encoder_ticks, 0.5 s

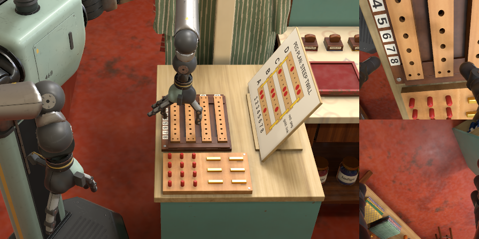R joints 157 60 -144 119 -85 29 45, 421 -382 283, 0 0 -100, 0 100 0, 126, tips 0 -75 145, 23 74 147, 0 74 147, -23 74 147. L joints 102 49 -115 122 -72 0 -5, 420 234 66, -4 -1 -100, 97 24 -4, 96, tips 0 59 145, 23 -100 131, 0 -54 146, -23 -103 129. Torso joints 779. Base. Camera 1007 -999 1300, -32 67 -67, 90 44 1
3839,2728,413,3401,1085,2379,2566,126,0,-75,145,23,74,147,0,74,147,-23,74,147,3209,2610,736,3442,1226,2052,1991,96,0,59,145,23,-100,131,0,-54,146,-23,-103,129,779,0,0,2048

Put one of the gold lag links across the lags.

3842,2727,414,3399,1082,2383,2563,126,0,-75,145,23,74,147,0,74,147,-23,74,147,3227,2526,717,3364,1247,2094,1864,62,0,45,144,23,-103,129,0,-32,132,-23,-102,129,776,0,0,2048
